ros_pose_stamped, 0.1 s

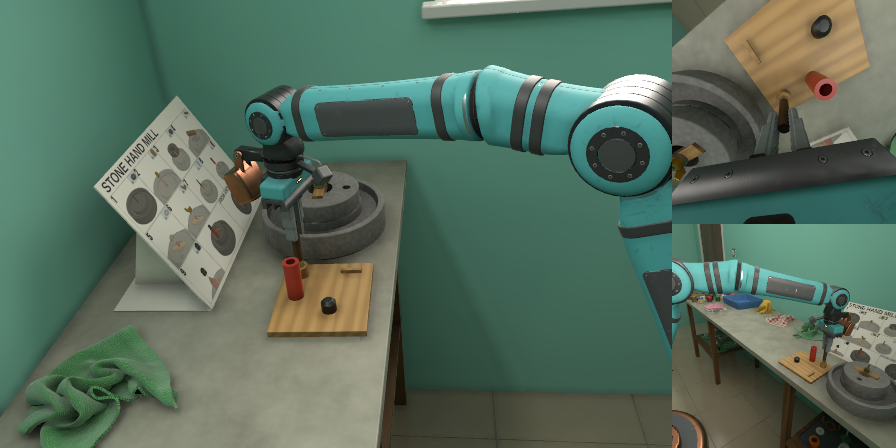R 833 -153 111, 0 0 -100, 3 100 0, 15. Camera 305 755 736, 38 -77 -51, -92 -38 -10
pose: {position: {x: 0.8327, y: -0.1528, z: 0.1112}, orientation: {x: 0.015, y: 1.000, z: 0.001, w: 0.001}}
gripper: {position: 0.0148}

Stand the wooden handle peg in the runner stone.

pose: {position: {x: 0.8322, y: -0.1553, z: 0.1347}, orientation: {x: 0.015, y: 1.000, z: 0.001, w: 0.001}}
gripper: {position: 0.0000}
